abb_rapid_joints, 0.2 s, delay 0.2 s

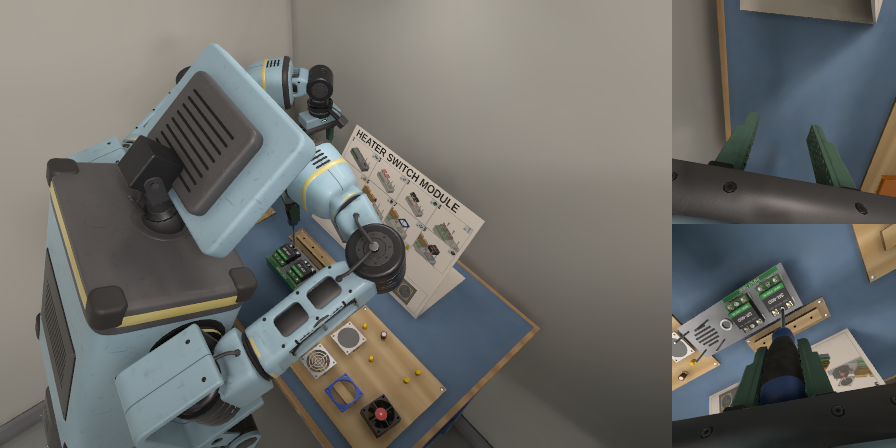R joints 132 3 -84 99 -77 94 -73, 381 70 199, 7 0 -100, 17 99 1, 29. L joints 125 43 -95 75 96 -92 122, 600 317 125, 0 0 -100, -100 0 0, 51. Torso joints 414. Base. Camera 79 -554 973, 36 53 -76, 85 -53 4
T_ROB_R: MoveAbsJ [132.2,2.6,-84.1,99.3,-76.8,94.1,-72.5], vmax, fine, tool0;
T_ROB_R: g_MoveTo 28.9;
T_ROB_L: MoveAbsJ [124.5,42.7,-95.3,75.0,96.0,-91.9,121.9], vmax, fine, tool0;
T_ROB_L: g_MoveTo 50.5;
Set_torso [414.4];
Set_base [0.0,0.0,0.0];

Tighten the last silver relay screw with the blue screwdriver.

T_ROB_R: MoveAbsJ [136.3,1.3,-89.3,96.9,-71.0,91.9,-18.9], vmax, fine, tool0;
T_ROB_R: g_MoveTo 0.0;
T_ROB_L: MoveAbsJ [124.3,42.6,-95.4,74.9,96.0,-91.7,121.8], vmax, fine, tool0;
Set_torso [415.8];
Set_base [0.1,-0.1,0.0];
